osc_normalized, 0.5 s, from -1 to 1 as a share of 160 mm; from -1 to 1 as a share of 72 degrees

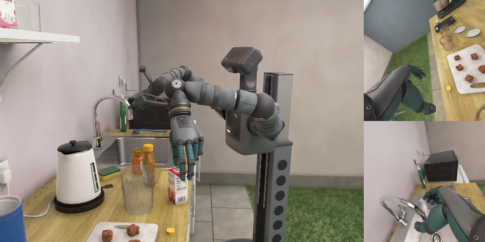R 505 -267 223, 70 -32 -64, -41 -91 0, 63, tips 15 8 124, 21 87 126, 4 86 125, -13 85 122, -28 89 109. L 483 421 173, 0 0 -100, -3 -100 0, 80, tips 15 0 125, 23 -94 125, 6 -94 125, -10 -40 66, -22 -39 59. Camera 700 1120 474, -29 -93 -23, -95 30 0

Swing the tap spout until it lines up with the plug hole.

[-0.276, 0.128, 0.251, 0.000, 0.000, 0.000, -0.66, 0.000, -0.014, 0.000, 0.000, 0.013, 0.000, 0.000, 0.014, 0.000, 0.000, 0.023, 0.000, 0.001, 0.013, -0.006, 0.000, 0.002, 0.001, 0.000, 0.000, 0.000, -0.65, 0.000, 0.000, 0.000, 0.000, 0.000, 0.000, 0.000, 0.000, 0.000, 0.000, 0.000, 0.000, 0.000, 0.000, 0.000]
